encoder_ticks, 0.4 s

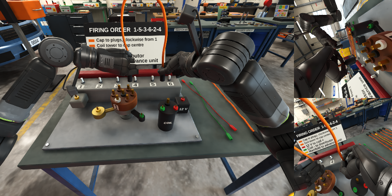R joints 84 28 -44 118 42 -94 110, 557 -45 243, 37 69 -62, 88 -47 -1, 0, tips 18 41 106, 20 59 106, 7 45 63, -10 43 56, -22 42 51. L joints 82 36 -42 99 94 -59 -87, 593 56 233, 80 -41 -44, 45 89 -1, 0, tips 18 -37 106, 19 -53 108, 7 -45 62, -10 -43 56, -22 -42 51. Torso joints 174. Base. Head 0 30. Camera 174 0 444, 76 0 -65, 0 -100 0
3007,2372,1548,3387,2524,983,3298,0,18,41,106,20,59,106,7,45,63,-10,43,56,-22,42,51,2977,2459,1567,3172,3119,1372,1058,0,18,-37,106,19,-53,108,7,-45,62,-10,-43,56,-22,-42,51,174,0,0,2048,2047,2389

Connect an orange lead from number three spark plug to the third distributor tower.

2992,2320,1521,3371,2477,1010,3317,0,20,54,98,21,49,102,7,45,63,-10,44,55,-21,42,51,2980,2471,1580,3129,3104,1381,1037,0,19,-50,99,21,-41,101,7,-45,62,-10,-43,56,-22,-42,51,174,0,0,2048,2046,2390
